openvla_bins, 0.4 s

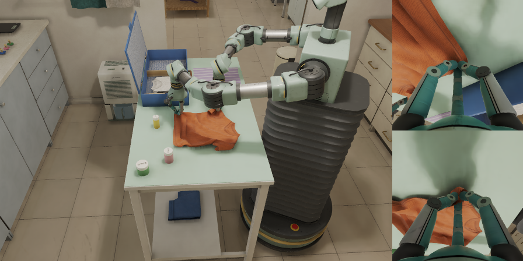R 110 -121 1614, 0 75 66, 88 31 -35, 3, tips 0 -6 148, 9 7 148, -9 7 148. L -89 -97 1589, 1 75 66, -100 -2 4, 1, tips 0 9 148, 9 -4 149, -7 -4 149. Base. Camera 1855, -1 -75 -66

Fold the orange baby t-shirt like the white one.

129 126 125 128 127 127 0 128 128 128 128 128 128 128 128 128 128 125 125 128 128 128 0 128 128 128 128 128 128 128 128 128 128 128 128
